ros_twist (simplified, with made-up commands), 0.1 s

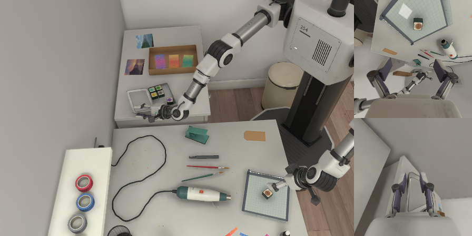R 813 -382 52, 58 -78 -25, -22 -45 87, 33. L 599 287 144, 0 -53 -85, 100 0 0, 96. Camera 1156 509 1208, -32 -51 -80, -80 59 -6

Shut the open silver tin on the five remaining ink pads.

right_twist: {linear: {x: -0.058, y: 0.008, z: 0.095}, angular: {x: 0.11, y: -0.92, z: -0.37}}
right_gripper: {position: 0.033}
left_twist: {linear: {x: 0.000, y: 0.000, z: 0.000}, angular: {x: 0.00, y: 0.00, z: 0.00}}
left_gripper: {position: 0.096}
